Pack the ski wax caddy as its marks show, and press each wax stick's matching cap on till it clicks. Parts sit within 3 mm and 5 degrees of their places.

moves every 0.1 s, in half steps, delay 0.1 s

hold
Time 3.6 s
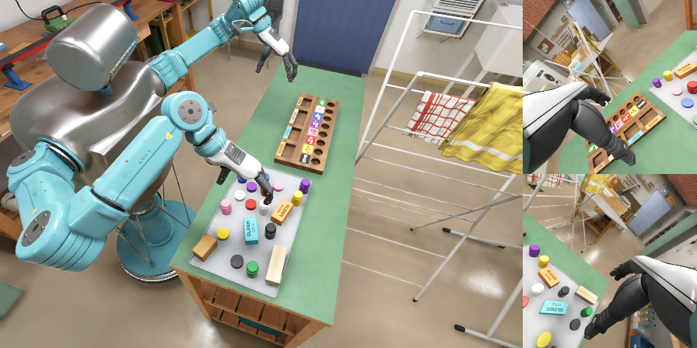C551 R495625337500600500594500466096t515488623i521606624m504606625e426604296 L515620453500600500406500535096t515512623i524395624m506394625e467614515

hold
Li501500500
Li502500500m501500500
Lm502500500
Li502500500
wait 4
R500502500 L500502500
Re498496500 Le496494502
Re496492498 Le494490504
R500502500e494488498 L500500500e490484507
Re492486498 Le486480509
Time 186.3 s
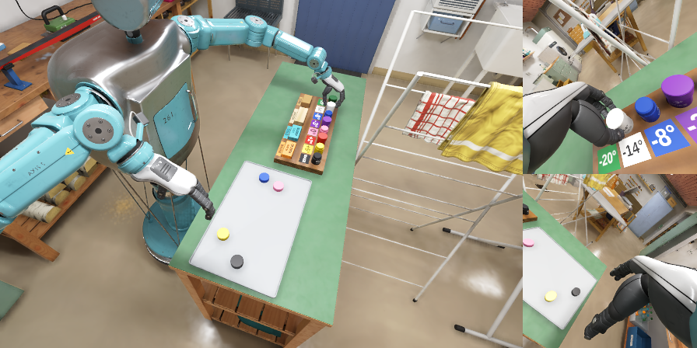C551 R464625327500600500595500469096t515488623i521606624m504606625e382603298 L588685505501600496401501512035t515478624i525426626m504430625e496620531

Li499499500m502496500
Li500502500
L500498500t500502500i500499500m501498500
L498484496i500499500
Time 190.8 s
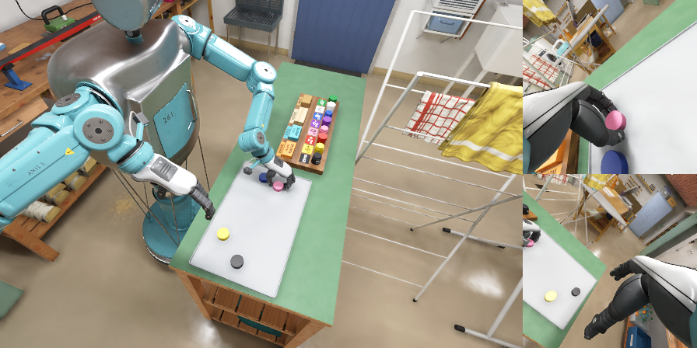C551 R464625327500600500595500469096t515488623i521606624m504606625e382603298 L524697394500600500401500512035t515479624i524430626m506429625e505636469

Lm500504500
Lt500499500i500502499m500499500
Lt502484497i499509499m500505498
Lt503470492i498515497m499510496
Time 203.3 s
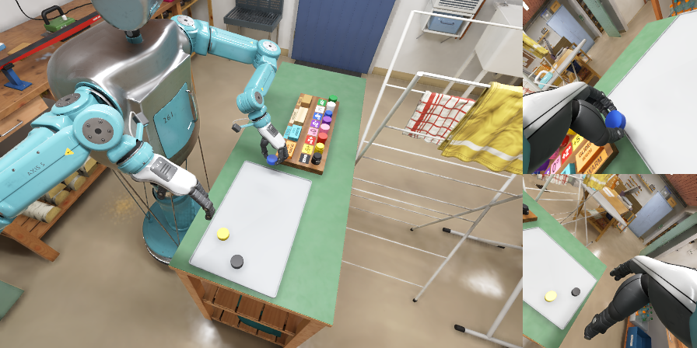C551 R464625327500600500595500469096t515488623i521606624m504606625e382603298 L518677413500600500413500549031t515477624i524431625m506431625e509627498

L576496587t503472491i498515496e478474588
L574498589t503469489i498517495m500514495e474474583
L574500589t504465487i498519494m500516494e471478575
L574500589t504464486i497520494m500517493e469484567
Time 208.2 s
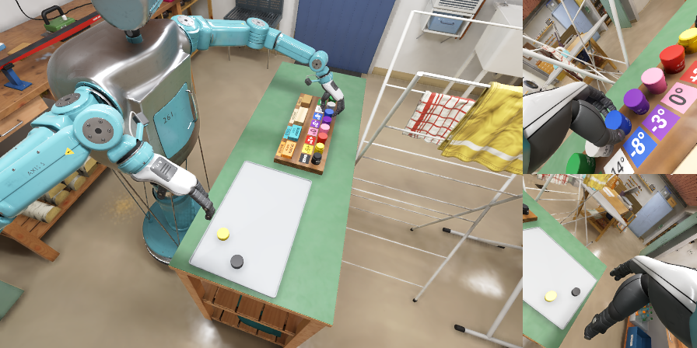C551 R464625327500600500595500469096t515488623i521606624m504606625e382603298 L583685490499600498413500549036t515479624i524428625m505429625e498621528

Lt500506500i500494500m500493500
Lt500504500
Lt500501500i500498500m501497500
hold
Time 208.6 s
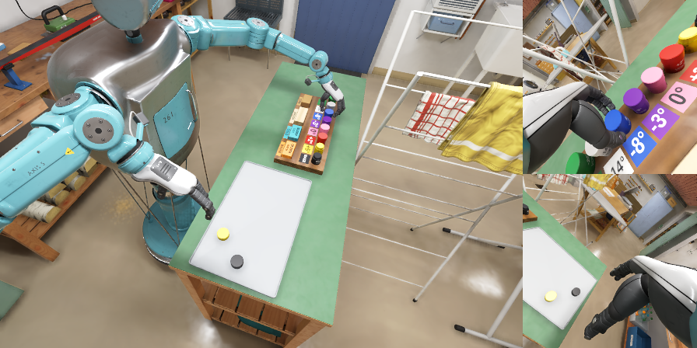C551 R464625327500600500595500469096t515488623i521606624m504606625e382603298 L583685490499600498413500549046t515484624i524423625m505423625e498621528

L500496500t500501500i500499500m501499500
L500482500
L500468500
L500460498i500499500
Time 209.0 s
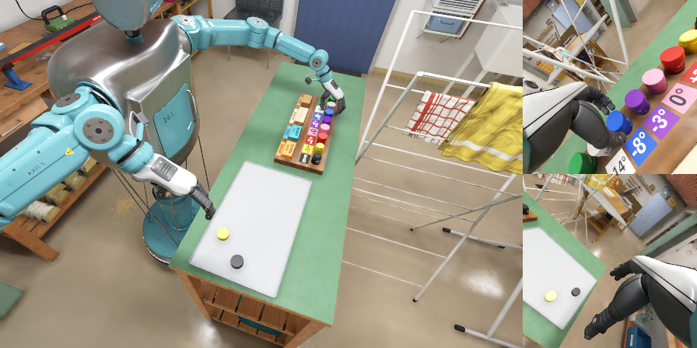C551 R464625327500600500595500469096t515488623i521606624m504606625e382603298 L583682490499600498413500549047t515485624i524422625m506422625e498621528

L500462498
L500476500
hold
L500500500
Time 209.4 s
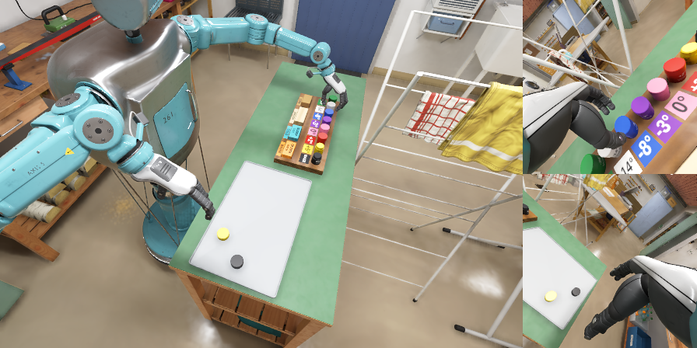C551 R464625327500600500595500469096t515488623i521606624m504606625e382603298 L583676490499600498413500549048t515485624i524422625m507422625e497618530

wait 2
B500500496
B500500483
L500500500 B500500465
B500500449
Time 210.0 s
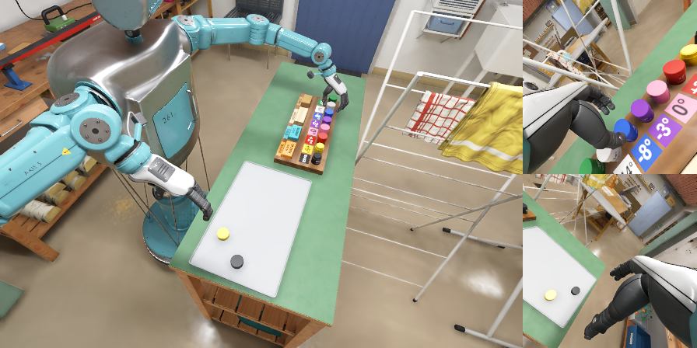C551 R460625325500600500594500466096t515488623i521606624m504606625e375603299 L585676484499600498415500552048t515485624i524422625m507422625e502618525

B500500440
B500500438
B500500442
B500500451
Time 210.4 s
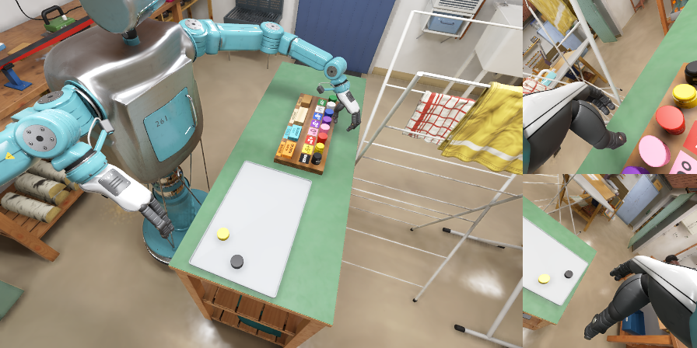C551 R442625317500600500587500451096t515488623i521606624m504606625e357603304 L591676454499600498424500565048t515485624i524422625m507422625e514618510

B500500466
B500500484
hold
hold
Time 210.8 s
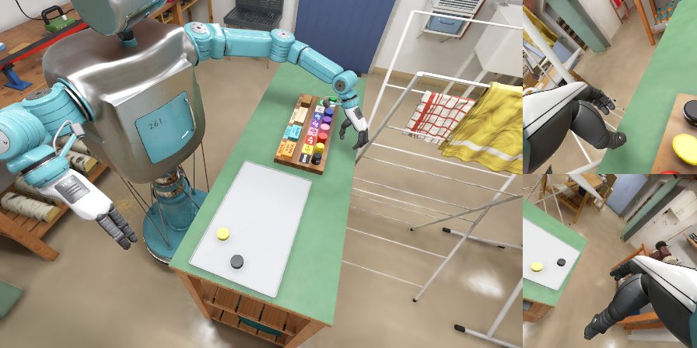C551 R429625313500600500581500442096t515488623i521606624m504606625e343603310 L592676433498600499431500573048t515485624i524422625m507422625e522618497

hold
hold
L486496490
L472494478500502500500
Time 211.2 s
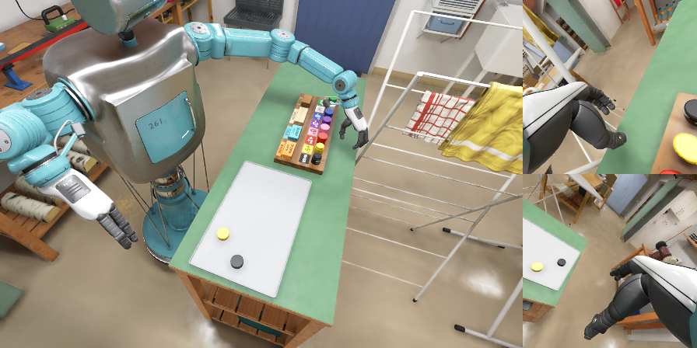C551 R429625313500600500582500442096t515488623i521606624m504606625e343603310 L592676434499600499431500572048t515485624i524422625m507422625e521618497

L449494460
L429496443
L417498433500502500500
L412498430
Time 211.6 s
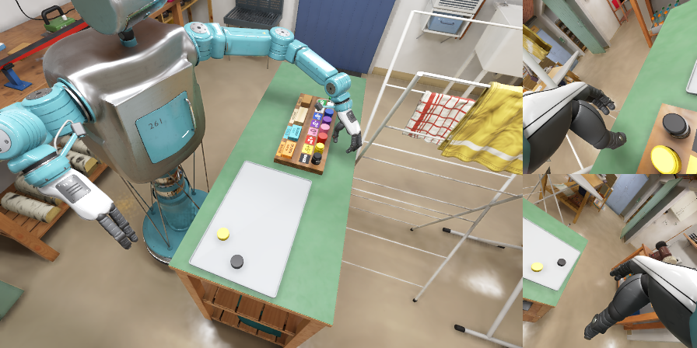C551 R429625313500600500582500442096t515488623i521606624m504606625e343603310 L582675426499600499432500573048t515485624i524422625m507422625e521617500

L409500429
L409500429500502500500e508500479
L411500428e510500472
L411498428500502500500
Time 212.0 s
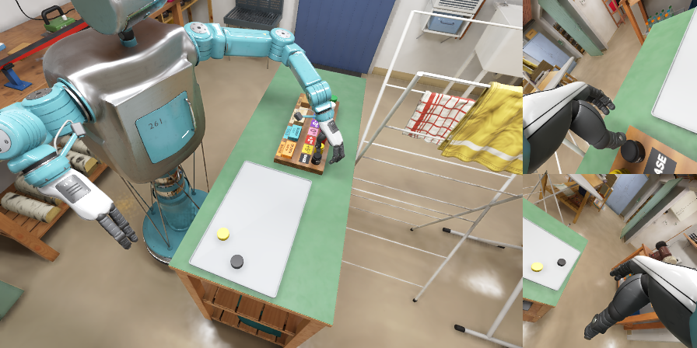C551 R429625313500600500582500442096t515488623i521606624m504606625e343603310 L563675412499600499433500574048t515485624i524422625m507422625e521618498

L409500429501502502500
L409502429
L411500428500502500500
L411500428e507510432
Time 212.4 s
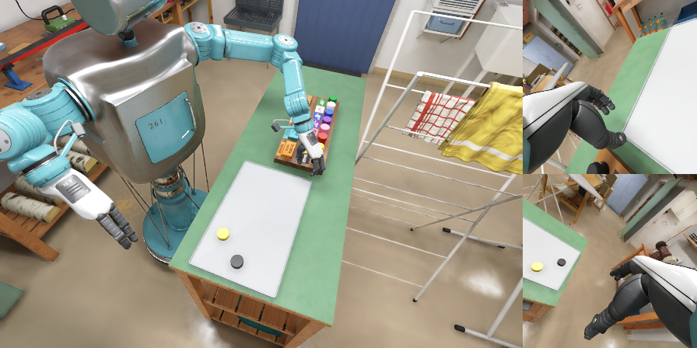C551 R429625313500600500582500442096t515488623i521606624m504606625e343603310 L542675395499600499434500575048t515485624i524422625m507422625e524621485

L409500429500502500500e505508425
L410500431e501512420
L410500431500504500500e495514415
L411500428e490514411
